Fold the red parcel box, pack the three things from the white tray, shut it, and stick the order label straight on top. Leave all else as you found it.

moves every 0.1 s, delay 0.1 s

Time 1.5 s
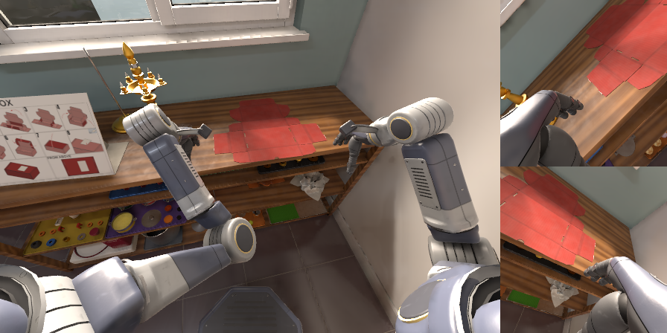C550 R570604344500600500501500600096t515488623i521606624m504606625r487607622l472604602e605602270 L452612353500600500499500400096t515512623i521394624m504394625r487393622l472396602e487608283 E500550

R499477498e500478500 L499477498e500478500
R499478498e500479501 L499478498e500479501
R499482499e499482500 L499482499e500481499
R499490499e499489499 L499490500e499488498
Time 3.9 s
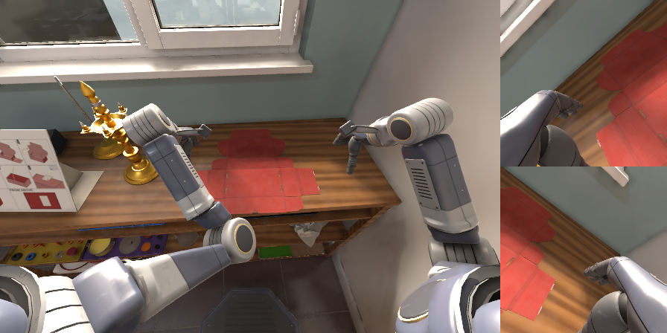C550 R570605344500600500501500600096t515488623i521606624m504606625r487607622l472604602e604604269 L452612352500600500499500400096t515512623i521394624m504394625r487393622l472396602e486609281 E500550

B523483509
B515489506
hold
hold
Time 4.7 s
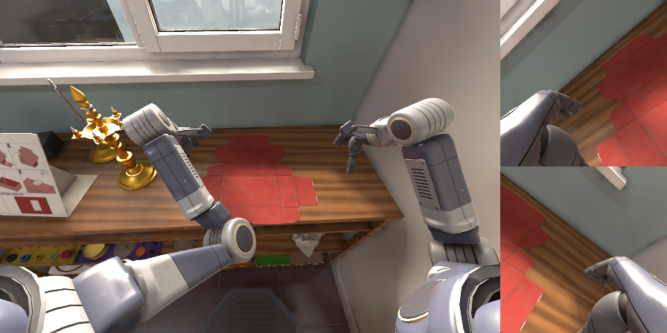C550 R570605344500600500501500600096t515488623i521606624m504606625r487607622l472604602e605604271 L452612353500600500499500400096t515512623i521394624m504394625r487393622l472396602e487610283 E500550

hold
hold
hold
hold
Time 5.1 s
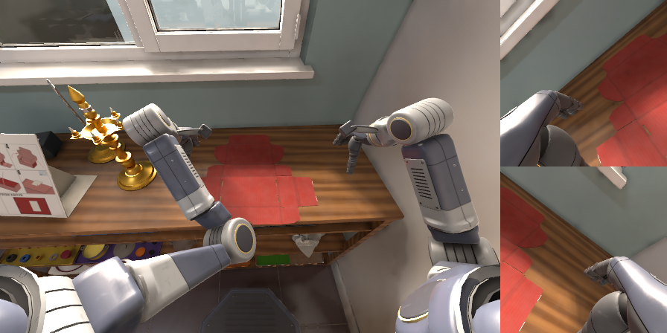C550 R570605344500600500501500600096t515488623i521606624m504606625r487607622l472604602e605604270 L452612353500600500499500400096t515512623i521394624m504394625r487393622l472396602e487610282 E500550

L499498501501501500500
L499496504502502500500
L499493506504503501500e493503504
L500490508506505501500e489505504
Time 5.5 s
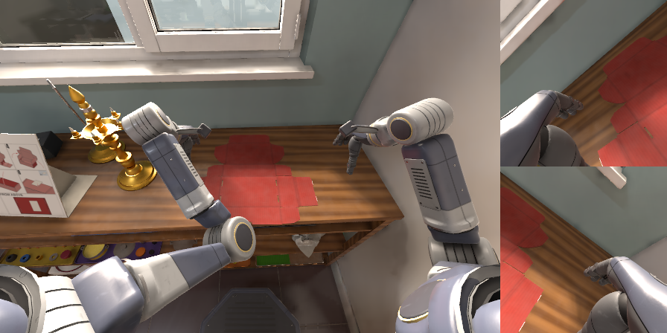C550 R570605344500600500501500600096t515488623i521606624m504606625r487607622l472604602e605604270 L452611354500600502496502400096t515512623i521394624m504394625r487393622l472396602e486609283 E500550

L500487511508507501500e487505506
L501485513509509502500e485505507
L502483513510510503500e483506507
L503481514511511503500e480506507
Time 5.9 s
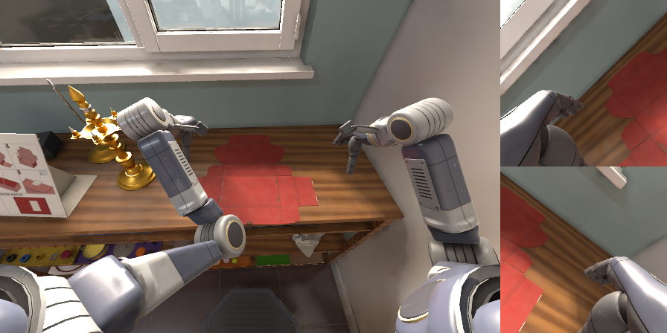C550 R570605344500600500501500600096t515488623i521606624m504606625r487607622l472604602e605604270 L453605360497599514484514402096t515512623i521394624m504394625r487393622l472396602e481612285 E500550

L505480513512513503500e477507507
L507480512512515503500e474508507
L508480511513516504500e472508506
L509482508513517505500e469508505
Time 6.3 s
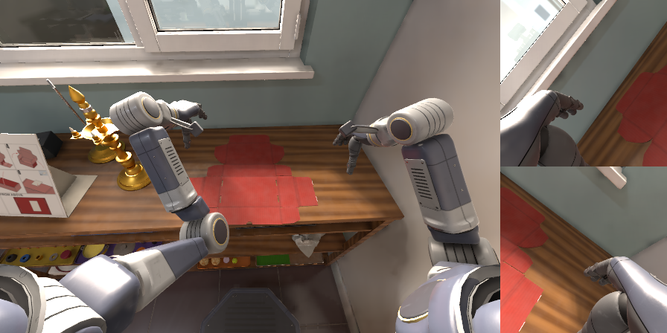C550 R570605344500600500501500600096t515488623i521606624m504606625r487607622l472604602e605604270 L456596367497595532463529412096t515512623i521394624m504394625r487393622l472396602e471615289 E500550

L510483505512518506500e466508504
L509486503510517506500e464506504
L507489500509516506500e463505502
L505492497507514506500e462504500
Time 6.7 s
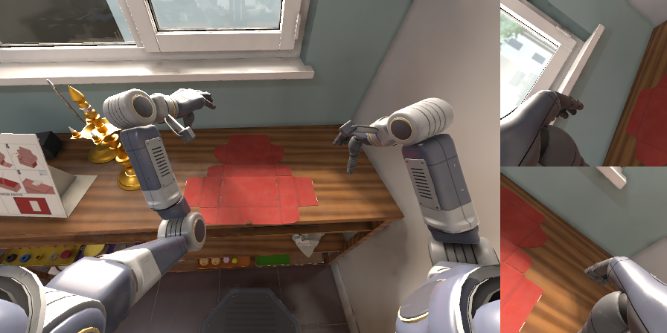C550 R570605344500600500501500600096t515488623i521606624m504606625r487607622l472604602e605604270 L461588370499587550436538433096t515512623i521394624m504394625r487393622l472396602e452618291 E500550

L502496496506512507500e461502499
L500500495504511508500e461501497
L498505493502511508500e461499495
L497511491500510507500e461499492
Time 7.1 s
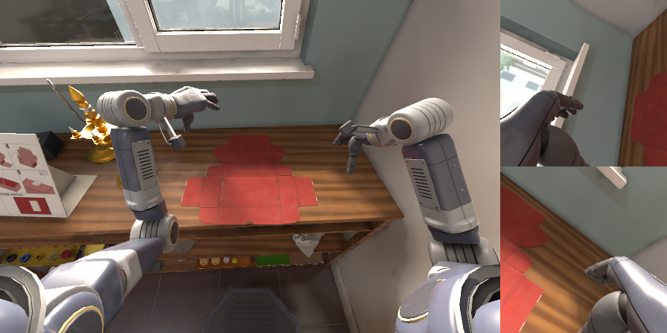C550 R570605344500600500501500600096t515488623i521606624m504606625r487607622l472604602e605604270 L462589368498583556421533448096t515512623i521394624m504394625r487393622l472396602e435619290 E500550

L496517489498509506500e462500488
L495521487496509506500e463499486
L494526484495509505500e465498483
L494530482493508504500e467498481
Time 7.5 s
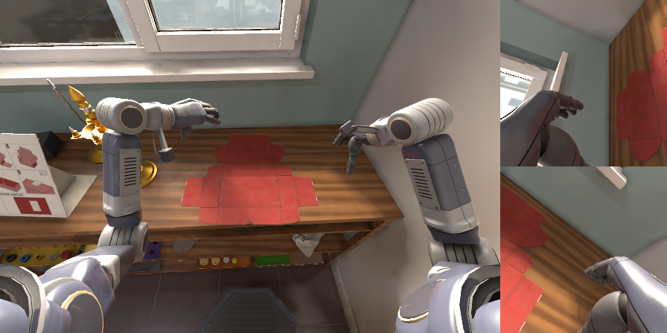C550 R570605344500600500501500600096t515488623i521606624m504606625r487607622l472604602e605604270 L460598363497586552412523458096t515512623i521394624m504394625r487393622l472396602e418618284 E500550

L494532480491507503500e469497480
L493533478490507502500e472497478
L493533476490506500500e475497477
L493532474489505499500e477497477
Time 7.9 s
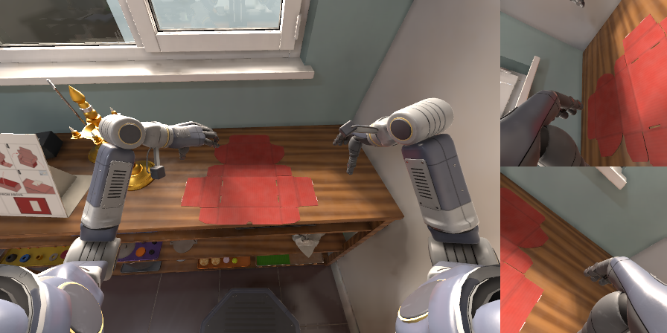C550 R570605344500600500501500600096t515488623i521606624m504606625r487607622l472604602e605604270 L458612355499591541408515464096t515512623i521394624m504394625r487393622l472396602e409618276 E500550

L493530473489504498500e480497477
L494528474489503497500e483497478
L495526474489503497500e486497479
L496524475490502497500e488496481
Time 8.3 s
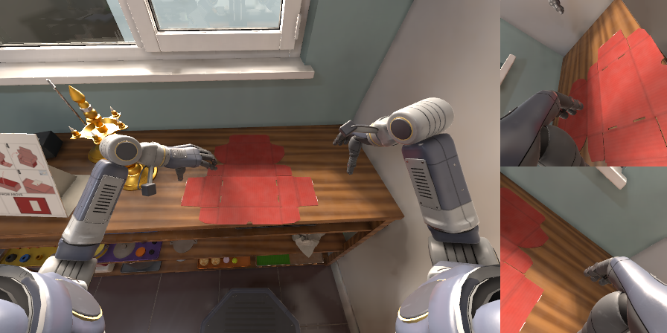C550 R570605344500600500501500600096t515488623i521606624m504606625r487607622l472604602e605604270 L455627341504597523406512468096t515512623i521394624m504394625r487393622l472396602e398616263 E500550

L497521477490501496500e490497482
R500500499 L498517478491501496500e492497485
L499514481493501497500e494498487
L499511484494501497500e495498489
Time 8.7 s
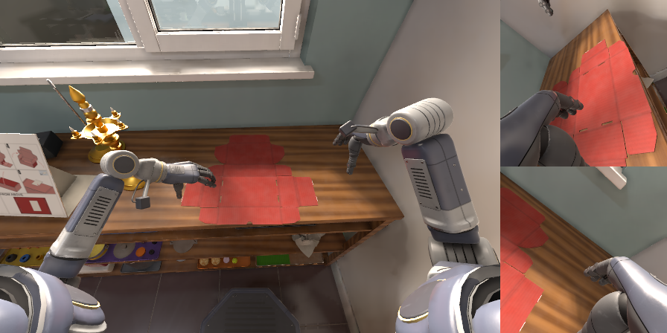C550 R570605344500600500501500600096t515488623i521606624m504606625r487607622l472604602e605604270 L454635331510599510406513468096t515512623i521394624m504394625r487393622l472396602e395616255 E500550

L499508487495500497500e496498491
L499506490497500498500e497498494
L500503494498500499500
L500501497
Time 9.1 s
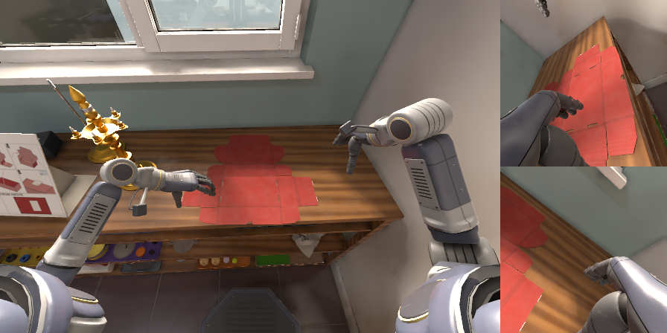C550 R570605344500600500501500600096t515488623i521606624m504606625r487607622l472604602e605604270 L454638327513599505407514467096t515512623i521394624m504394625r487393622l472396602e393615252 E500550

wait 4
L500499499
L500499498
hold
hold
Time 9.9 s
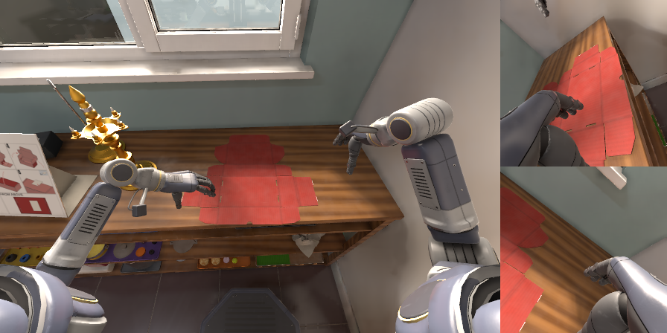C550 R570605344500600500501500600096t515488623i521606624m504606625r487607622l472604602e605604270 L454638327513599505407514467096t515512623i521394624m504394625r487393622l472396602e393615252 E500550

R494506496501493501500 L500499499
R487513493502485501500
R485516491502482501500
R486516490502482501500
